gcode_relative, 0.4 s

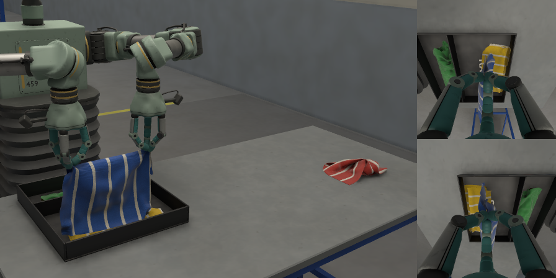R 558 -110 199, 0 1 -100, -86 51 0, 2, tips 0 -5 146, 6 7 146, -10 6 143. L 558 103 198, 0 0 -100, 87 50 0, 0, tips 0 4 146, 6 -8 146, -7 -1 141. Base. Camera 1595 -492 655, -75 57 -34, 59 80 4

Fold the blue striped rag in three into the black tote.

T1 G91 G1 X-25.6 Y0.6 Z-9.0 A0.0 B0.0 C0.0 S22.5
T2 G91 G1 X-25.7 Y0.5 Z-8.7 A0.0 B0.4 C0.0 S23.5
